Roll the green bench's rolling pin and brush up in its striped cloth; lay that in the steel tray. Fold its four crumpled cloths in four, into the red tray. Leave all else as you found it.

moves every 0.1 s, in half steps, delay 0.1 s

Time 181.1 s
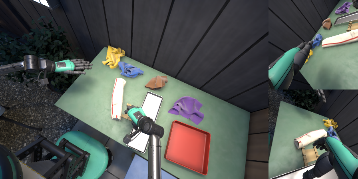C564 R505666285492600496453500588089t515495624i521598625m504598625r487599622l472599605e508596188 L422659349516598508414518453029t554396574i527357597m504346602r483355597l460377585e311623313

R492500517502490499500
R487500531502482499500
R484500540502478499500
R479500548503472498500
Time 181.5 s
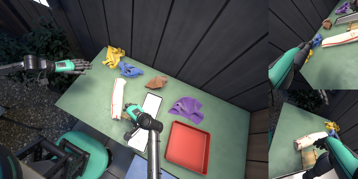C564 R503666289493600496447499585094t515493624i521601625m504601625r487602622l472601604e508599192 L422659349516598508414518453030t556396574i527357597m504346602r483355597l460377585e311623313

R477500552503470498500
R475502553502468496500
R474502551502468496500
R473504550503466498500
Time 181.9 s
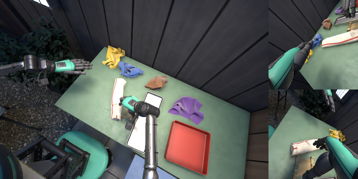C564 R498667301496600497428499569093t515493624i521601625m504601625r487602622l472601604e508604205 L422659349516598508414518453030t556396574i527357597m504346602r483355597l460377585e311623313

R475504548503466498500
R475506546503468498500
R474506544503468498500
R475508541503468498500
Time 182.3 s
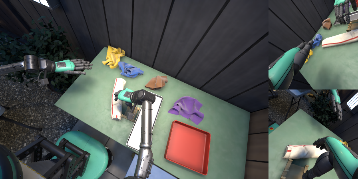C564 R493668310498600498414499551093t515493624i521601625m504601625r487602622l472601604e506609219 L422659349516598508414518453030t556396574i527357597m504346602r483355597l460377585e311623313

R474508540503468498500
R474510537503470498500
R474514537503472498500
R475522534501476497500
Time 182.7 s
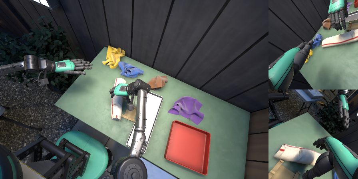C564 R488670319499600500405499530093t515493624i521601625m504601625r487602622l472601604e501611232 L422659349516598508414518453030t556396574i527357597m504346602r483355597l460377585e311623313

R474530532500478500500
R477534527500482500500
R481532522502484499500
R485526517502488499500
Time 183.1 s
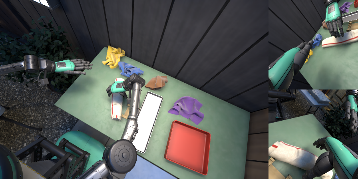C564 R484676324499600500401499516093t515493624i521601625m504601625r487602622l472601604e493613244 L422659349516598508414518453030t556396574i527357597m504346602r483355597l460377585e311623313

R488518511500492500500
R495510506
hold
hold
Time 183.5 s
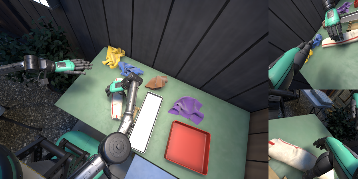C564 R481680327500600500401500510093t515493624i521601625m504601625r487602622l472601604e489614250 L422659349516598508414518453030t556396574i527357597m504346602r483355597l460377585e311623313

hold
hold
R502504499
R503510501
R503518501
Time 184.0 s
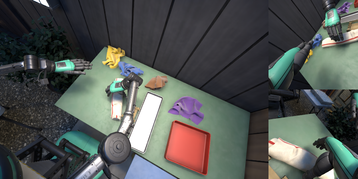C564 R482681327500600500401500510093t515493624i521601625m504601625r487602622l472601604e488614250 L422659349516598508414518453030t556396574i527357597m504346602r483355597l460377585e311623313

R504522502
R506530501
R507532503
R507532503
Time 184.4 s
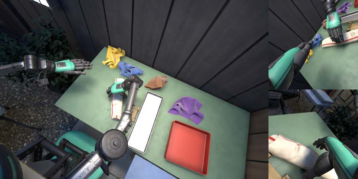C564 R483686328500600500401500510093t515493624i521601625m504601625r487602622l472601604e486616252 L422659349516598508414518453030t556396574i527357597m504346602r483355597l460377585e311623313

R507526503
R506520501
R503514501
hold
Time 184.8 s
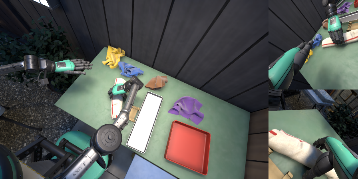C564 R484691328500600500401500510093t515493624i521601625m504601625r487602622l472601604e481617257 L422659349516598508414518453030t556396574i527357597m504346602r483355597l460377585e311623313

R500502500502498499500
hold
hold
hold
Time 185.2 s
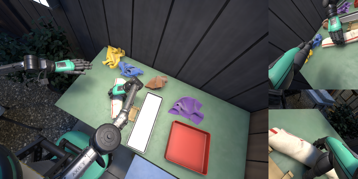C564 R484692328500600500400500509093t515493624i521601625m504601625r487602622l472601604e480617257 L422659349516598508414518453030t556396574i527357597m504346602r483355597l460377585e311623313

Rt500503500i500497500m500497500r500498500l500499500
Rt500509500i500491500m500492500r500493500l500495502
Rt500512500i500488500m500488500r500489500l500494503
Rt500512500i500489500m500488500r500489500l500494503
Rt500512500i500489500m500488500r500489500l501491503
Rt500513500i500488500m500488500r500489500l501490502
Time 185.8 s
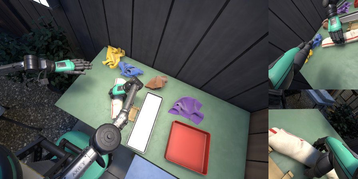C564 R484692328500600500400500509069t515505624i521589625m504589625r487591622l472595607e480617257 L422659349516598507414518453030t556396574i527357597m504346602r483355597l460377585e311623313

Rt500511500i500488500m500488500r500489500l500489501
Rt500510500i500488500m500488500r500488500l500488500
Rt500509500i500495500m500494500r500495500l500489500
Rt500499499i500499499m500498499r500494500l500495500
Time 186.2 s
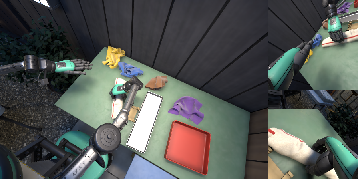C564 R484691328500600501400500509047t515514625i521575626m504578626r487577622l473580609e480617257 L422659349516598508414518453030t556396574i527357597m504346602r483355597l460377585e311623313

Rt501510499i499494499m500495499r500494500l500494500
Rt501519497i499489498m500492498
Rt502525495i499487498m500491498
Rt502525495i500488498m500491498r500497499l500498500
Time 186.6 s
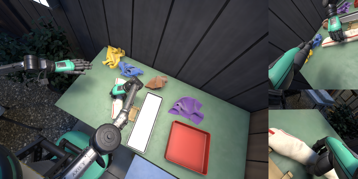C564 R484691328500600501400500509044t515515625i521571625m504576626r487570622l473571609e480617257 L422659349516598508414518453030t556396574i527357597m504346602r483355597l460377585e311623313

Rt502524494i500487497m500494499r500495498l500497500
Rm501493499
Ri500486497r500496499l500498500
Rt501525495r501497499
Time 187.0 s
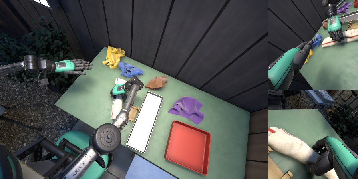C564 R484691328500600501400500509038t516518624i521570625m504571625r487570622l472568609e480617257 L422659349516598508414518453030t556396574i527357597m504346602r483355597l460377585e311623313

Rt501525494m500493498l500499500
Rl500498500
Rt501523495r500498500
Rt501521496i500488498m500494499
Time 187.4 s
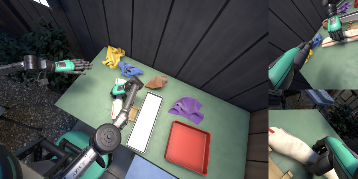C564 R484691328500600501400500509038t516517624i521570625m504571625r488569621l472567609e480617257 L422659349516598508414518453030t556396574i527357597m504346602r483355597l460377585e311623313

Rt501520496i500489498
hold
Rt501518497m500495499l500499500
R499504498t500517497i499491498
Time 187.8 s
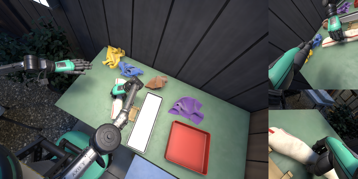C564 R484691328500600501400500509038t515517625i521570626m504570625r488569622l472566609e480616257 L422659349516598508414518453030t556396574i527357597m504346602r483355597l460377585e311623313

R499500498t500516497
R500496500499502498500t500515498i500492498m500496499
R500488500
R498480501t501514498
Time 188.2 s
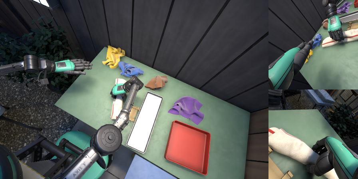C564 R484691328500600500400500510038t515517625i521569626m504570626r488569622l472565609e481617256 L422659349516598507414518453030t556396574i527357597m504346602r483355597l460377585e311623313

R497476499e520488491
R497478499t500505500i500496500m500498500l500499500
R500480500499500498500t500497501i500501501l500498500
R498484501i500501501l500498500
